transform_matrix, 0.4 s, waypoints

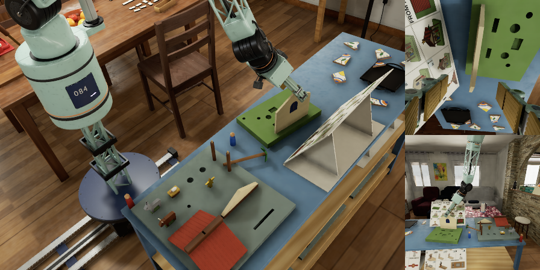R 795 515 211, 11 57 -82, -98 18 0, 88. Camera 1349 -369 1064, -55 43 -72, 70 71 -11
matrix: -0.148 -0.983 0.110 0.795 -0.804 0.184 0.566 0.515 -0.576 -0.005 -0.817 0.211; gripper: 0.088

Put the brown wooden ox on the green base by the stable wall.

matrix: -0.214 -0.966 0.148 0.784 -0.791 0.260 0.554 0.433 -0.574 0.002 -0.819 0.244
